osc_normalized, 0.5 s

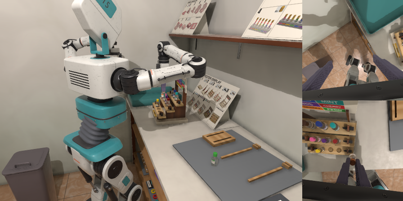R 395 -171 1049, -2 -1 -100, -73 -69 2, 17. L 351 266 1116, 0 0 -100, 51 -86 0, 128. Base. Camera -528 -824 1407, 72 59 -36, 63 -78 -1

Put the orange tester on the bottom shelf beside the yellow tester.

[0.407, 0.465, -0.365, 0.004, -0.004, 0.068, 1.00, 0.000, 0.000, 0.000, 0.000, 0.000, 0.000, -1.00, 0.000, 0.000, 0.000]
